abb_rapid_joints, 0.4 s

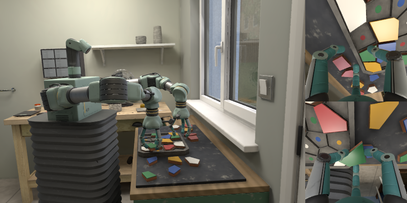R joints 100 26 -105 107 -113 92 -23, 464 -90 78, 0 -1 -100, -27 -96 1, 44, tips 0 -29 147, 26 15 146, -27 15 146. L joints 97 23 -105 77 -109 94 -133, 581 131 73, 0 -1 -100, -92 -39 1, 63, tips 0 40 147, 34 -20 147, -34 -20 147. Torso joints 332. Base. Camera 677 -1081 456, -20 97 -16, 98 20 -4
T_ROB_R: MoveAbsJ [99.7,25.8,-105.2,106.9,-112.7,92.5,-22.6], vmax, fine, tool0;
T_ROB_R: g_MoveTo 43.8;
T_ROB_R: Set_thumb [0.0,-28.8,146.5];
T_ROB_R: Set_index [25.9,15.1,146.1];
T_ROB_R: Set_middle [-26.7,15.3,146.3];
T_ROB_L: MoveAbsJ [96.9,23.0,-105.4,77.4,-109.1,94.3,-132.5], vmax, fine, tool0;
T_ROB_L: g_MoveTo 63.2;
T_ROB_L: Set_thumb [0.0,39.8,146.5];
T_ROB_L: Set_index [34.4,-19.9,146.6];
T_ROB_L: Set_middle [-33.9,-19.7,146.9];
Set_torso [332.2];
Set_base [0.0,0.0,0.0];

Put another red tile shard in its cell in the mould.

T_ROB_R: MoveAbsJ [99.6,12.5,-103.5,108.6,-112.1,91.4,-27.7], vmax, fine, tool0;
T_ROB_R: g_MoveTo 29.2;
T_ROB_R: Set_thumb [0.0,-18.2,143.1];
T_ROB_R: Set_index [13.7,7.9,141.7];
T_ROB_R: Set_middle [-14.3,5.9,141.3];
T_ROB_L: MoveAbsJ [96.6,29.3,-107.3,70.0,-108.1,94.1,-137.5], vmax, fine, tool0;
T_ROB_L: Set_thumb [0.0,39.9,146.5];
T_ROB_L: Set_index [34.5,-20.1,146.6];
T_ROB_L: Set_middle [-33.9,-19.8,146.8];
Set_base [-0.1,-0.1,0.0];
